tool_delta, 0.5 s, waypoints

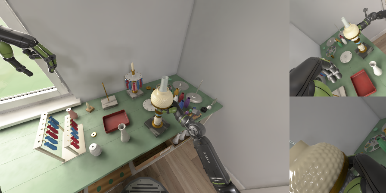R 96 426 389, -94 7 34, 34 0 94, 71, tips 11 5 124, 25 91 126, 3 93 125, -10 42 57, -22 41 52. L -354 158 299, 1 100 0, -87 0 -49, 43, tips 15 -18 124, 24 -76 125, 6 -76 125, -10 -40 66, -21 -39 60. Base. Head 1 43. Camera 667, 0 68 73, 100 0 0

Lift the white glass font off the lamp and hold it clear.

R537542449490498500486t509556483i495471497m502470494r499501499l500501499 L501500499500500500499t500500500i500500500m500500500r500500500l500500500 B500500500 E500500
